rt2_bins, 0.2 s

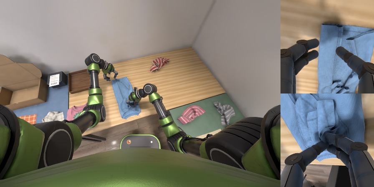R 396 70 48, -11 29 -95, 7 -95 -30, 0, tips 0 -6 145, 12 4 147, -12 6 147. L 620 242 89, 0 0 -100, 34 -94 0, 30, tips 0 24 145, 12 -23 147, -12 -23 146. Base. Head 0 63. Camera 97 1 829, 45 0 -89, 0 -100 0

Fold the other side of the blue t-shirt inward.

0 128 128 127 128 128 128 215 128 98 138 128 151 134 128 156 134 128 128 128 128 128 128 194 128 128 128 128 128 128 128 128 128 128 128 128 128 128
